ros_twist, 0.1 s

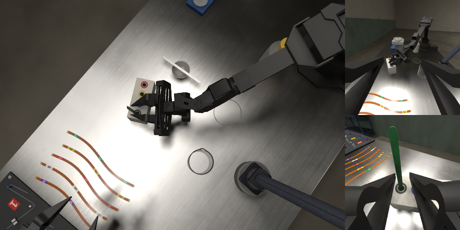R 386 91 90, 66 57 -49, 65 -76 0, 24. L 275 328 289, 15 -97 -19, -99 -14 -1, 66. Camera 195 135 886, 13 -13 -98, -74 -68 0

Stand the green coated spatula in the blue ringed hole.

right_twist: {linear: {x: -0.003, y: 0.012, z: 0.000}, angular: {x: -0.02, y: 0.03, z: 0.05}}
right_gripper: {position: 0.000}
left_twist: {linear: {x: 0.000, y: 0.000, z: 0.000}, angular: {x: 0.00, y: 0.00, z: 0.00}}
left_gripper: {position: 0.066}
